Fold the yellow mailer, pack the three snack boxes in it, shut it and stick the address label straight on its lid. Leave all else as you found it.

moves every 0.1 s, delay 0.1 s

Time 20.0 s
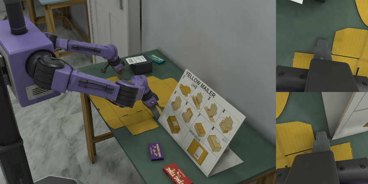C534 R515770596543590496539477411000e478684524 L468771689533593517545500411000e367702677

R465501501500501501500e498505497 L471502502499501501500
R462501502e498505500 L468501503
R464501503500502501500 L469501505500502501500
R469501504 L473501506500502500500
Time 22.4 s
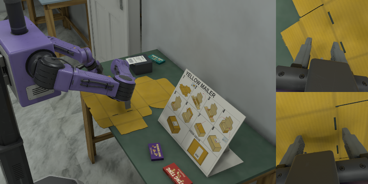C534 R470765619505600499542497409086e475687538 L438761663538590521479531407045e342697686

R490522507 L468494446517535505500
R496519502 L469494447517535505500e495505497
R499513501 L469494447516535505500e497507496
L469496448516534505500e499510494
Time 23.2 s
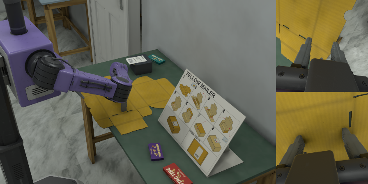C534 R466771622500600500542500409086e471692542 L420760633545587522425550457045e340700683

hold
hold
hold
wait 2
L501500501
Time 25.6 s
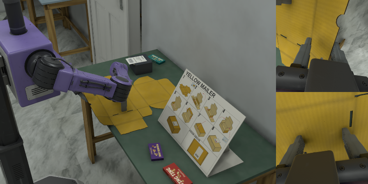C534 R466771622500600500542500409086e471692542 L425765635546587517421549464045e343700683

L528475512487505503500e505480512
R499509498 L533478513485505505500e509483510
L537483513484505506500
L540492513485503508500
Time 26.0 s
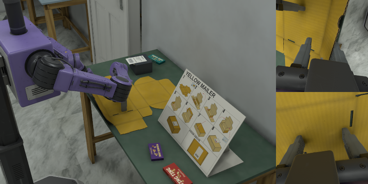C534 R466771622500600500542500409086e471692542 L433758637542590503417540462045e344694687

L541499512487502509500
L539508511490501510500
L536515510492500510500
L529518508494500509500
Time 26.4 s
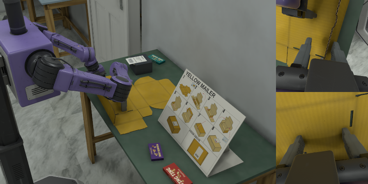C534 R466771622501600500542500409086e471692542 L444758641533594490412526459045e353692688

L522518506496500507500e523508490
hold
L508508502
hold
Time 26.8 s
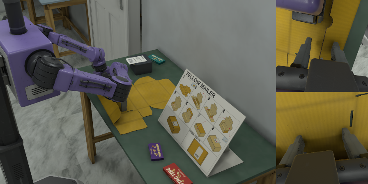C534 R466771622501600500542500409086e471692542 L449762643525596485411517459045e361693685

L506505501
hold
hold
hold
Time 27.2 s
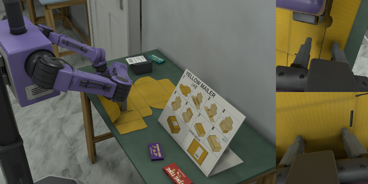C534 R466771622501600500542500409086e471692542 L450762643524596485410516459045e361694685

R499508498 L503502500500500499500
R499504498 L493496498499500503500
R499497497 L482490494497500506500
R499488494500499501500 L471492488496499509500
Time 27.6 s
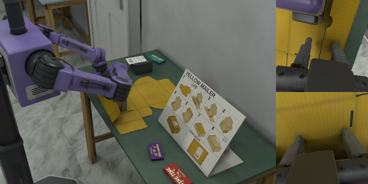C534 R466771622500600500542500409086e471692542 L449762642523596485410515459045e361694685

R499479488501500501500e510491483 L465499483496500510500e490497504
R502477480503500501500e513491470 L465509478496500510500e492504500
R504482470505500502500e513494459 L470517477497500509500
R506490463506500503500e512494451 L481520479
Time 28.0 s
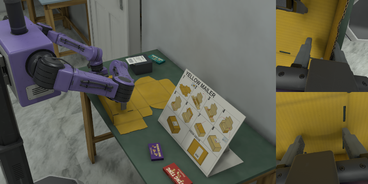C534 R466765617499600502542502409086e474689535 L438762637513597481409503458045e359693686

R507494462506500503500e508497450 L492520483
R505497471e505497463 L498515489
R503498483
L500504498
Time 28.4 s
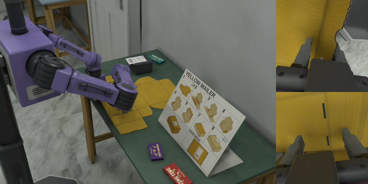C534 R468764608497600508542508410086e476688524 L436767633510597480409500458045e359695684

R500500498500500501500
hold
hold
hold
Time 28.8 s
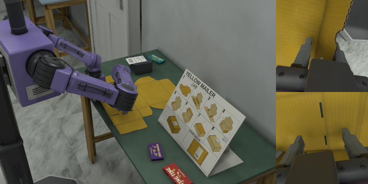C534 R468764607496600508542509410086e477688522 L436768633510597480409500458045e360696684

hold
hold
L499500500
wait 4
R501500489502500501460 L500500500500500500460
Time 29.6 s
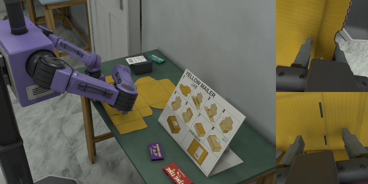C534 R468764607496600508542509410086e477688522 L436768632510597480409500458045e359696684

R502500477505500502460 L500500500500500500460
R503501466507500503460 L500500499500500500464
R503500461508500504460e495497447
R503500460508500504472
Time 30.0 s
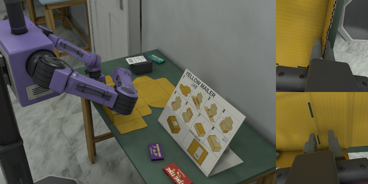C534 R468764601494599513542514410013e477687515 L436768632510597480409500458007e359696684

R502500460508500504500 L500501500
R503500460508500504500 L500503500
R501500460508500504500 L500505500
R492500461
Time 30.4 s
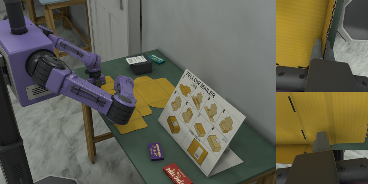C534 R469764588490597521541523412000e474685499 L436768632510597480409500458007e359695684

R480501464
R468501470
R461501478e489498478
R459500492
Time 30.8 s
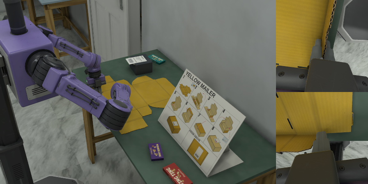C534 R463764578489596525541527413000e471681487 L436768632510597480409501458007e359695684

R460499506
R466498522
R476499531
R498500526
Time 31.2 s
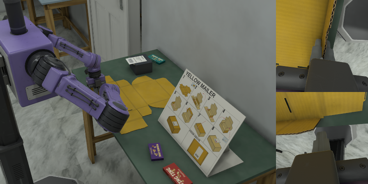C534 R451764579489596525541527413000e469683486 L436768632510597480409501458007e360695684

R520503516e504505512
R535504513
R539503518
R532502530
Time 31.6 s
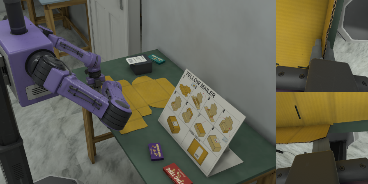C534 R457764586488596525541527413000e472686493 L436768632510597480409501458007e360695684

R525501540
R519500546e508511540
R515500548
R507500547
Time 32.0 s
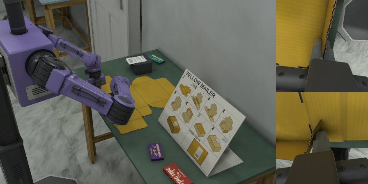C534 R463765596488596524540527413000e474687501 L436768632510597480409501458007e360695684

R495500543
R480500534e499509532
R470500525e497509523
R468499515
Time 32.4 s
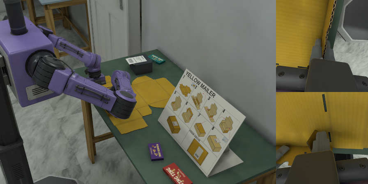C534 R462765609488596524541527413000e475690513 L436768632510597480409501458007e360696684

R471499509501500500500
R480500504
R492500501
R514501496
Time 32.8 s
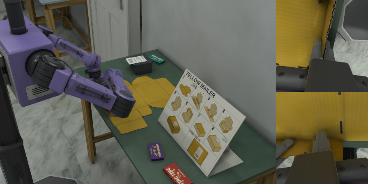C534 R453764612488596525541527413000e474692517 L436768632510597480409501458007e360695684

R534501491
R549500483501500501500e503491477
R553497476503500502500e501491469
R556494473505500502500e499492464
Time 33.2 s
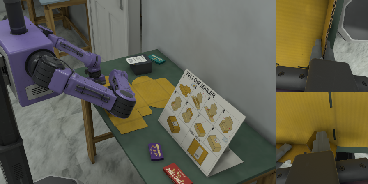C534 R462765609488596525540528413000e475691515 L436768632510597480409501458007e360695684

R556492474508500503500
R558492480509500504500
R559493486510500505500
R559496495511500505500
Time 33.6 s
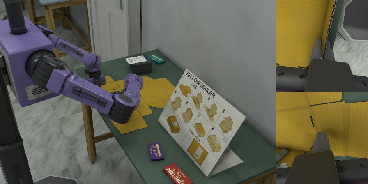C534 R479762601485593533540536415000e475688504 L436768632510597480409501458007e360695684

R556499501510500505500e499504503
R549502506510500504500
R538504509508500503500
R525504507
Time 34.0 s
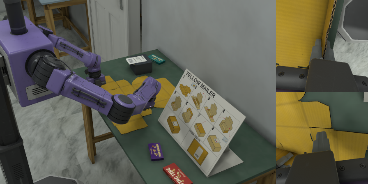C534 R495762601480588542537547420000e475688504 L436768632510597480409501458007e360695684

R513503505503501501500
hold
hold
hold
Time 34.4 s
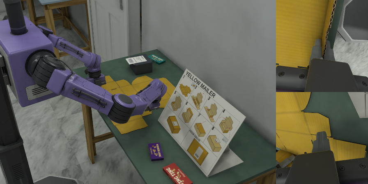C534 R500763602479587546536550421000e475689506 L436768632510597480409501458007e360695684

hold
hold
hold
R502501501
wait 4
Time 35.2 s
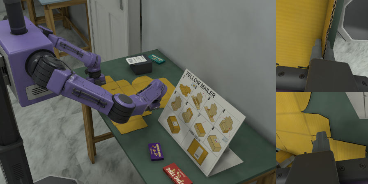C534 R500763602479587545536550421000e475690507 L436768632510597480409501458007e360696684

R500505501500500500540 L499503501498500500500
R499510502500500500540 L499500501496500499500
R499514503500500500540 L499497501494500498500
R498515505500500500514 L499495501492500497500
R496511508 L500495501493500497500
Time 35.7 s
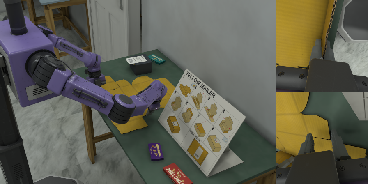C534 R500765603479586546536550421040e474690507 L436767632510597478409500458007e359695685

R494507511
R494503513e499505511
R493501515e499505511 L500501500
R495500512 L500504500500500500500
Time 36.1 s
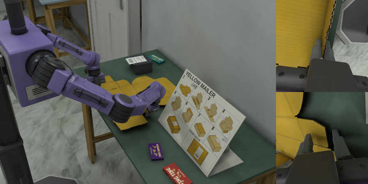C534 R499768605479587546536550422045e474692510 L436766633512596474409500458007e357695685

R495500509 L500507499502500501500
R497499506 L500509499504500502500
R497497506499500500500 L501509498504500502500
R495490510496500499500 L500507498503500502500
